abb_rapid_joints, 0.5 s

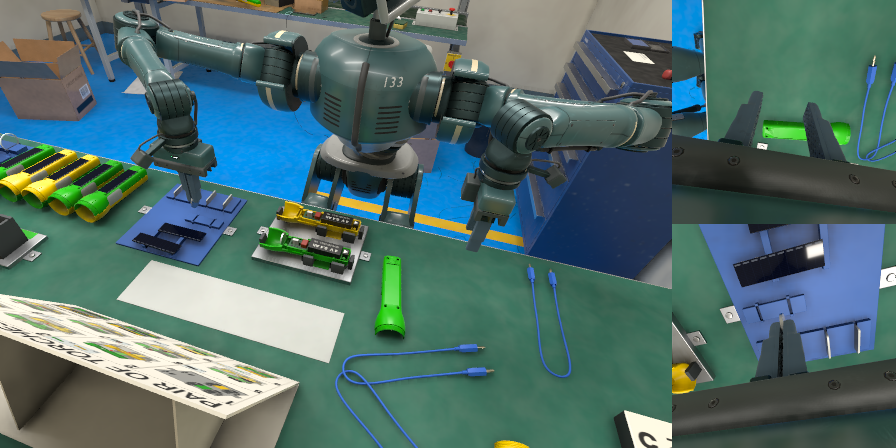R joints 124 66 -120 120 -77 85 50, 380 -289 77, 0 0 -100, -1 -100 0, 2. L joints 120 65 -103 120 -72 96 -35, 369 271 134, 0 0 -100, 100 1 0, 44. Torso joints 258. Base. Camera 894 137 571, -72 -16 -67, -27 96 6
T_ROB_R: MoveAbsJ [124.5,66.2,-119.9,120.1,-77.4,85.2,50.3], vmax, fine, tool0;
T_ROB_R: g_MoveTo 1.6;
T_ROB_L: MoveAbsJ [119.7,65.4,-102.7,120.2,-72.4,96.1,-35.1], vmax, fine, tool0;
T_ROB_L: g_MoveTo 44.1;
Set_torso [258.4];
Set_base [0.0,0.0,0.0];

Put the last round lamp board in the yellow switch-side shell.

T_ROB_R: MoveAbsJ [127.0,47.9,-113.8,126.2,-67.9,80.3,71.7], vmax, fine, tool0;
T_ROB_R: g_MoveTo 0.0;
T_ROB_L: MoveAbsJ [119.8,65.3,-102.7,120.1,-72.3,96.2,-35.1], vmax, fine, tool0;
